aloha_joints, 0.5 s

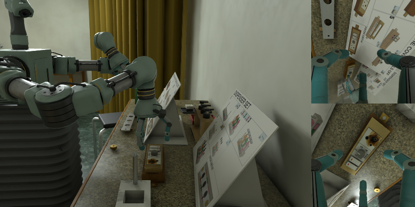R joints 79 47 -66 91 -145 126 -2, 556 -309 105, 9 2 -100, -99 5 -9, 96, tips 0 -56 146, 48 28 146, -48 28 146. L joints 84 24 -56 126 120 -141 -1, 492 53 243, 56 -20 -80, 69 64 32, 67, tips 0 42 147, 36 -21 146, -36 -21 146. Torso joints 287. Base. Camera 505 -1058 430, 9 96 -25, 100 -9 1
[1.471, 0.419, -0.974, 2.192, 2.102, -2.453, -0.015, 0.47, 0.000, 0.042, 0.147, 0.036, -0.021, 0.146, -0.036, -0.021, 0.146, 1.375, 0.822, -1.151, 1.581, -2.531, 2.195, -0.029, 0.67, 0.000, -0.056, 0.146, 0.048, 0.028, 0.146, -0.048, 0.028, 0.146, 0.287, 0.000, 0.000, 0.000]

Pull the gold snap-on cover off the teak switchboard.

[1.514, 0.427, -1.002, 2.193, 2.109, -2.413, -0.153, 0.48, 0.000, 0.042, 0.146, 0.036, -0.021, 0.146, -0.036, -0.021, 0.146, 1.411, 0.773, -1.212, 1.469, -2.530, 2.259, -0.043, 0.68, 0.000, -0.056, 0.147, 0.049, 0.028, 0.146, -0.049, 0.028, 0.146, 0.288, 0.000, 0.000, 0.000]
